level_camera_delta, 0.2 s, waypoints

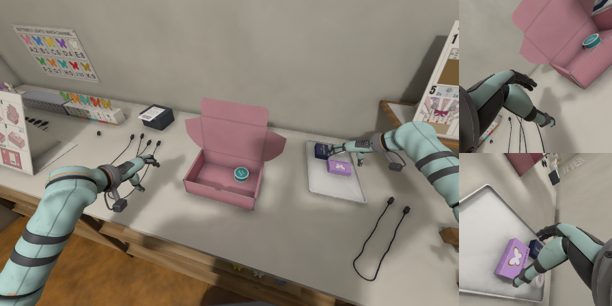R 437 472 452, 12 97 22, -85 -1 52, 81, tips 12 -12 103, 18 92 103, 3 91 105. L -243 429 331, 12 95 30, -33 33 -88, 70, tips 12 2 105, 17 -81 105, 4 -80 105. Base. Camera 1369, 1 70 71, 100 -1 0

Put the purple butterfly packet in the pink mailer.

R500501502500530500500t500504501i500499500m500498500 L500500500t500500500i500500500m500500500 B500500500
